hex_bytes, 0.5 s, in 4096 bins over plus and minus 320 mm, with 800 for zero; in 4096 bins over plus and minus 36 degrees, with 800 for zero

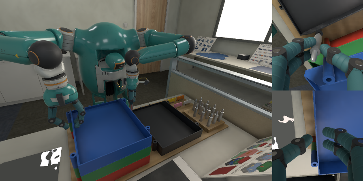R -216 315 352, 5 100 3, 88 -6 46, 16, tips 0 -17 145, 12 16 147, -12 16 147. L -16 378 606, -1 100 8, -4 7 -100, 5, tips 0 11 145, 12 -10 146, -12 -11 146. Base. Camera 516, 1 46 89, 100 -2 0

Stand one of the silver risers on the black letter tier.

800800800800800800E0A8008008008008008008008008007FE80A899800800800FFF800800800800800800800800800800800800
